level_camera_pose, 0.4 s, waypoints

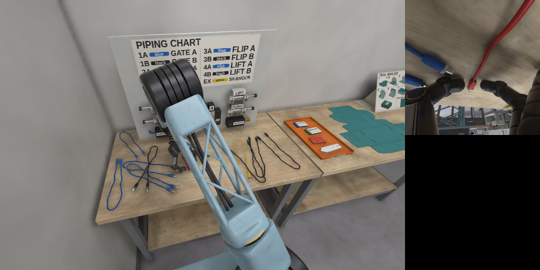R -77 742 610, 35 89 -29, 77 -10 64, 28, tips 0 -26 157, 30 125 157, 0 25 160, -30 122 159. Base. Head -16 40. Camera 750, 0 64 77, 100 0 0
R481686402535589471577490564028t500500500i500500500m500500500r500500500 B500500500 E500500

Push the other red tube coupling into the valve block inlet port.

R481686402535589471577490564016t500505500m500492500r500502498 E497501
